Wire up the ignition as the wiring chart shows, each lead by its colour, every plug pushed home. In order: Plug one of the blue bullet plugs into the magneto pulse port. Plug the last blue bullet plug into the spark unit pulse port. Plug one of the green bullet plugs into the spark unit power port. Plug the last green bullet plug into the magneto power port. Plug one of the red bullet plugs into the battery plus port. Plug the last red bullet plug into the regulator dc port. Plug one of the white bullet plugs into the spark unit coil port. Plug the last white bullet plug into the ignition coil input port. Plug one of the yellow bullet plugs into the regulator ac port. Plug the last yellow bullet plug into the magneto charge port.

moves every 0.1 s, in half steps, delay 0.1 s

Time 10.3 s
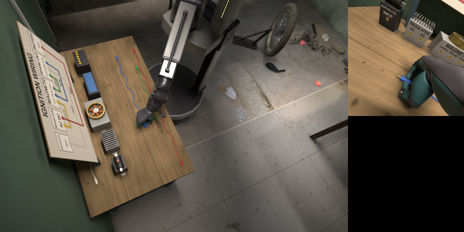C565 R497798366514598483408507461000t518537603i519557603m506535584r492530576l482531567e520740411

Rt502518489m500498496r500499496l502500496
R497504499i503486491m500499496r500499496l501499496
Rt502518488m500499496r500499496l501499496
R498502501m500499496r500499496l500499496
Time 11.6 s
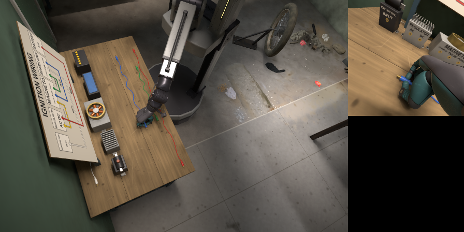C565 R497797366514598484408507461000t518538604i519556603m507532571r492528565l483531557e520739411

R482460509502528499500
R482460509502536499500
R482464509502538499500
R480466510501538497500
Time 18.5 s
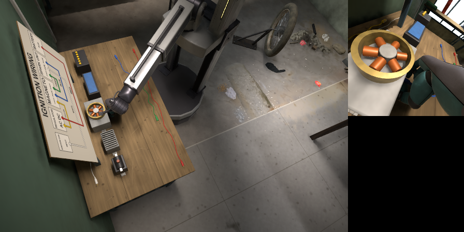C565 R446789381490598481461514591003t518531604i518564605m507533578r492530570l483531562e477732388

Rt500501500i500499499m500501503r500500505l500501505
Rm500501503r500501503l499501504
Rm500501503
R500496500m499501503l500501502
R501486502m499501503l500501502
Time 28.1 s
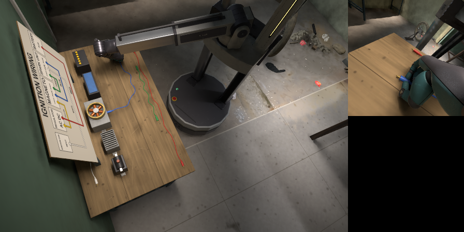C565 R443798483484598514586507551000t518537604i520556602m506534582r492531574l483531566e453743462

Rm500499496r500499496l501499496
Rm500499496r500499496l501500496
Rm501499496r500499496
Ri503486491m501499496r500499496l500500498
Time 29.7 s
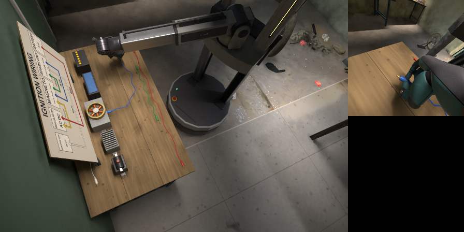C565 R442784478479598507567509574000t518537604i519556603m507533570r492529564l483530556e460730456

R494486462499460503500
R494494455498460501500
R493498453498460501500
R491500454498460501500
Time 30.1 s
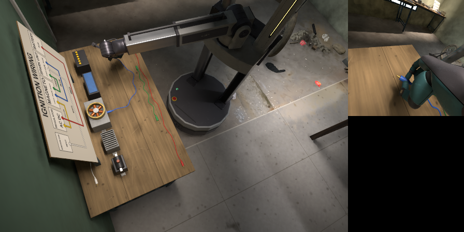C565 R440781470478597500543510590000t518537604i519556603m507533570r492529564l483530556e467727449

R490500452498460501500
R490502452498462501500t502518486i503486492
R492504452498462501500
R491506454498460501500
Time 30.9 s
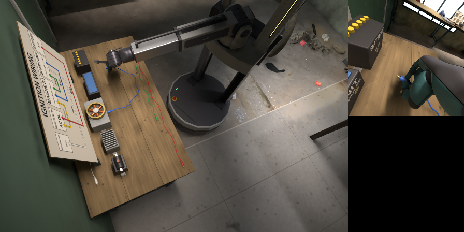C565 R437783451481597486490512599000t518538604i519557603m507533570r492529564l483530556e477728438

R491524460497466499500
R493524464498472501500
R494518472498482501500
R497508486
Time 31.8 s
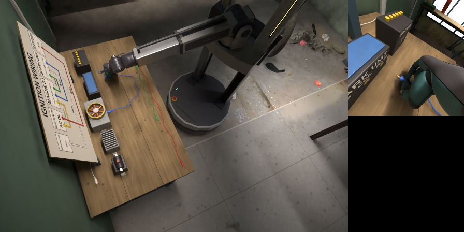C565 R435790440487597479460514590000t518538604i519557603m507533570r492529564l483530556e479733435

R456498487502502495500t502518485
R449498485503504492500
R458498486
R472498489501500497500
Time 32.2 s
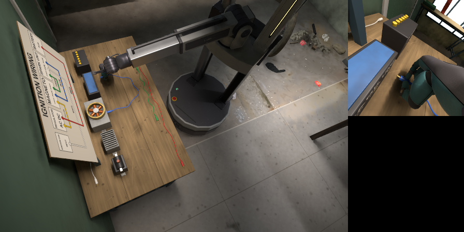C565 R428789438490598481462514591000t518538604i519557604m507533570r492529564l483530556e471733432

R485500493
R490500495
R492500497
R492500497
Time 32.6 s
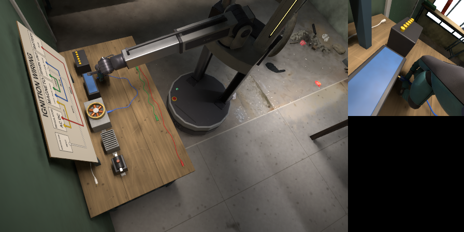C565 R424789437492598481462514591000t518538604i519557604m507533570r492529564l483530556e466733431

hold
R495498498
hold
hold
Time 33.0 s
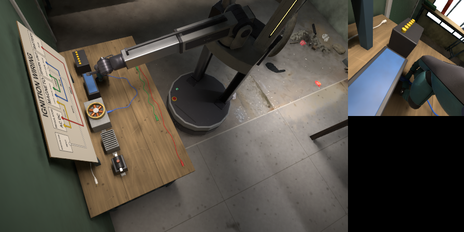C565 R423789437491598481462514591000t517538604i519557604m507533570r492529564l483530556e465733430

hold
R494500496500506500500
R489500494500512500500
R484500491500514500500
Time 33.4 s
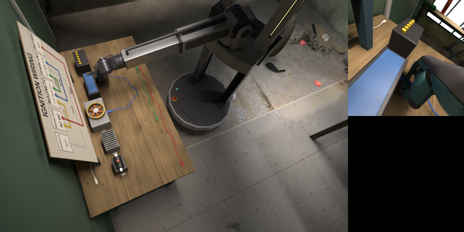C565 R423789436491598481463514592000t517538604i519557604m507533570r492529564l483530556e464733430

R484500491500514500500
R484502491t505518484
R486502492
hold
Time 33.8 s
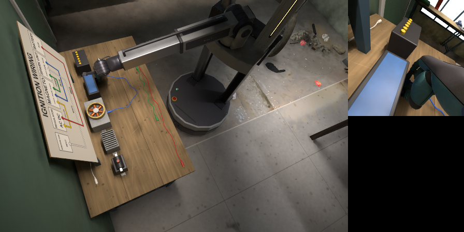C565 R421789436489598482471514595000t515538604i519557604m507533570r492529564l483530556e461733427

hold
R495500498500494500500
R500500500500488500500
R503500501500486500500
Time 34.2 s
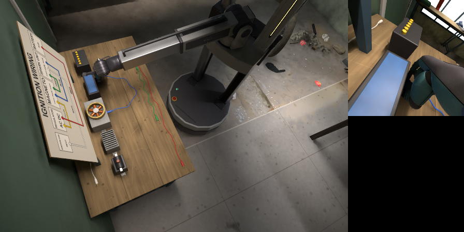C565 R421789435490598482469514594000t516538604i519557604m507533570r492529564l483530556e461733428

R503500501502486499500
hold
hold
hold
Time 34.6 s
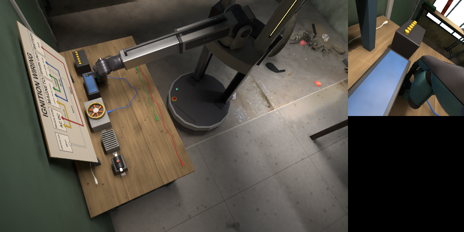C565 R422789436491598482462513591000t518538604i519557604m507533570r492529564l483530556e463733429

R503500501
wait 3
Rt502516489i502489494r500500499
R500500500t501505496i501496498
Rt500499500i499500500r499500500l499500500
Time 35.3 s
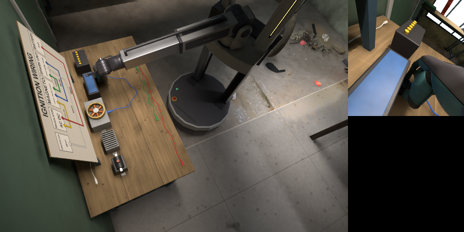C565 R422789436491598482462513591000t518538604i520557604m507533570r492528564l483530556e463733429

Ri499500500r499500500l499500500
Rt500499500i500501500r500500499l501500500
Rt500499500i500501500r501500500l501500500
Rt500497501i499503500
Rt500494501i499505501m500500505r500500503l500500502
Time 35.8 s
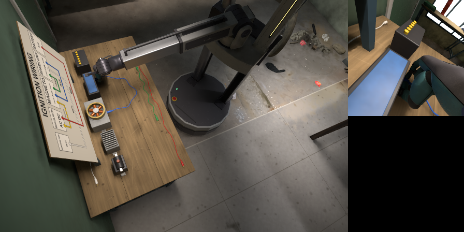C565 R422789436491598482462513592000t518536605i519559604m507533570r492528564l482530556e463733429

Ri499505500m500501510r500499505l500501509
Rt499499499i499502500m500501506r499502508l500500507
R500492500m499502509r499501506l500501509
R503484501i500499500m499502507l500501505
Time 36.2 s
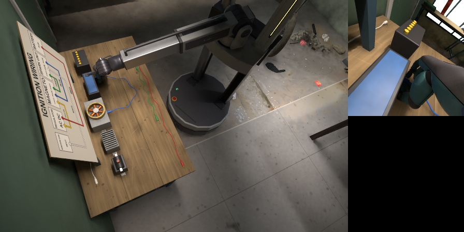C565 R422789436491598482462513592003t518531605i518564605m507534578r492529571l482531563e463733429

R515478507500506500500t500501499m500502507r500501503l500502504
R533476513500514500500m500501503r500501503l500501502
R546476519502522499500m500501502l500501502
R551478521502530499500r500501502l500501502
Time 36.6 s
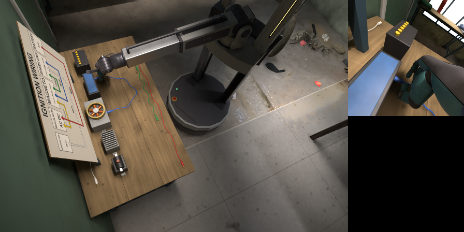C565 R426784438490598482468514594002t518533604i518563605m506535585r491530576l482532568e466729430

R553482522502536499500
R553488522502540499500m500501501
R552494525503540497500
R552496525503538497500
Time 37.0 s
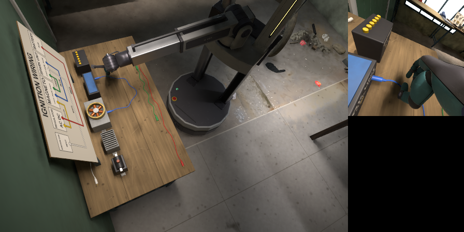C565 R437781443486598487493513599002t518533604i518563605m506536586r491531578l482533569e473726431

R554498524503538497500
R556500524503538497500
R554502524503540497500
R554500524501540497500
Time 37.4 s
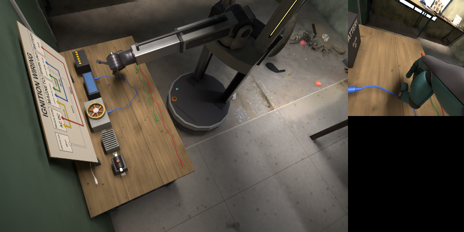C565 R449781448484598492520511597003t518533604i518563605m506536587r491531578l482533569e477726433

R554500524501538497500
R554502524503538497500
R552506523503538497500
R550510524503538497500
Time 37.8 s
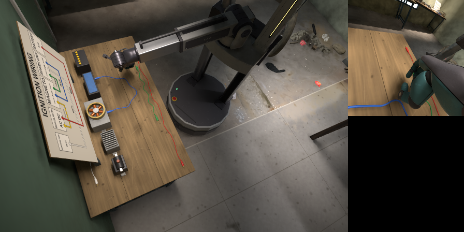C565 R460781454483599498546510588003t518533604i518563605m506536587r491531578l482533569e482726437

R549516522501540497500
R546524521500540496500
R544530520500538496500
R539536519501538497500
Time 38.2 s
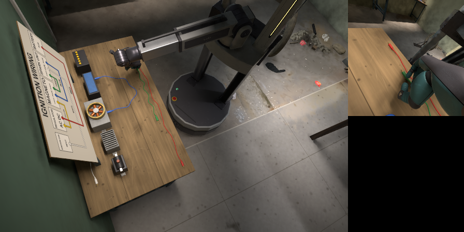C565 R469784458484599502566509574003t518533604i518563605m506536587r491531578l482533569e485728442

R537536518501532497500
R534530515501522497500
R523520510501512497500
R510510503499506498500
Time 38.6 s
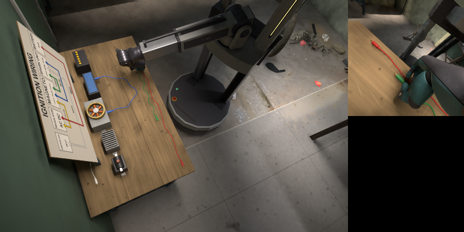C565 R477791462487599506581507558003t518533604i518563605m506536587r491531578l482533569e487735447

R500502500
hold
hold
hold
R497512508500504500500
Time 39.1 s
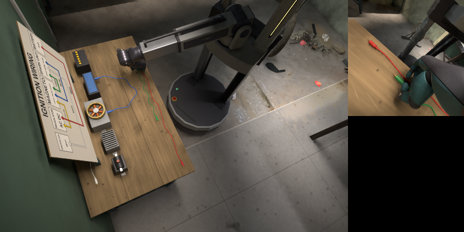C565 R479792463487599506583507556003t518533604i518563605m506536587r491531578l482533569e487736448

R493522515500508500500
R492526514500508500500
R496522506
R500516500
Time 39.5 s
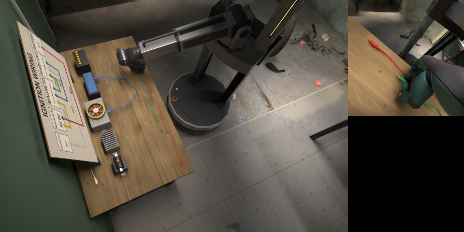C565 R478796465488599506585507552003t518533604i518563605m506536587r491531578l482533569e485739450

R499510498
R499504498
hold
hold
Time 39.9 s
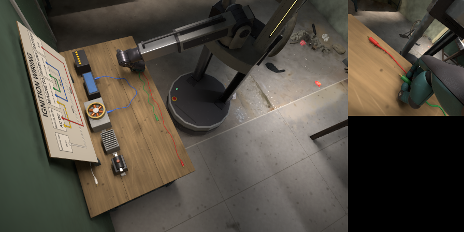C565 R478798465488599507585507552003t518533604i518563605m506537587r491531578l482533569e485741451

hold
Rt500502500i500498500l501500502
Rt500505500i501495499
hold
Ri501495499
Rt500501498i500497498
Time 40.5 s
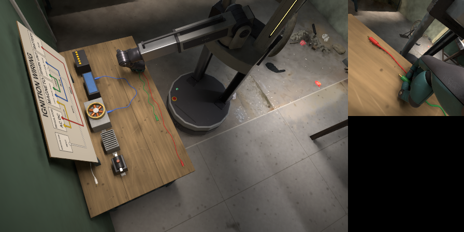C565 R478798465488599507585507552000t518536604i519560604m506537587r492531578l482533570e485741451

R500502500t501507495i502491495m500498497r500499496l501499497
Rt502514490i503486490m500498496l501499496
Rt502516490i503485489m500498496r500499496l502499496
R499502498t502517490i503485490m500498496r500499496l502499496
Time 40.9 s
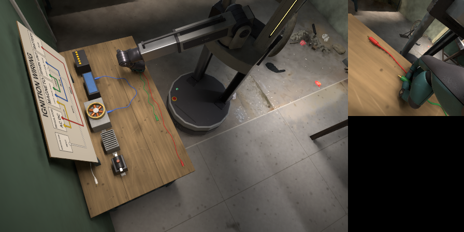C565 R478798465488599507585507552000t518537603i520557603m506535584r492531576l482532568e485741451

Rt503518489m500498496r500499496l501499496
R499504498i503486491m500499496r500499496l501499496
Rm500499496r500499496l501499496
Rt502518488m500499496r500499496l501500497
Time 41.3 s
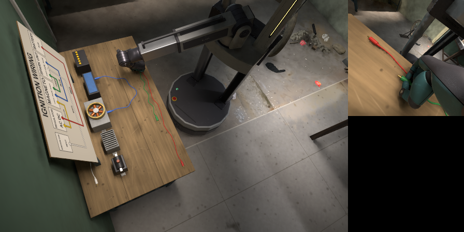C565 R478798465488599507585507552000t518537604i519556602m507533579r492529572l483530563e485741451

Rm500499496r500499496l500500498
Rm500499496r500499496l500501498
hold
Rm500500497r500500496l500501498
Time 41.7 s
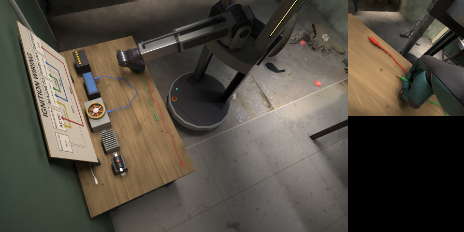C565 R478798465488599507585507552000t518538604i519556602m507532574r492528567l483530558e485741450

R499498498
R499490498
R499480498500498500500m500501498r500501498
R495462493500490500500
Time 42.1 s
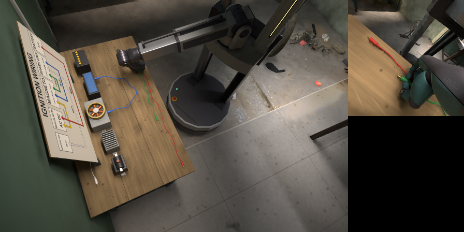C565 R478797465488599506585507552000t517538604i519557603m507532572r492528565l483531556e485740450

R491448486500482500500
R487444482500472500500
R486446480499464503500
R485452478499460503500
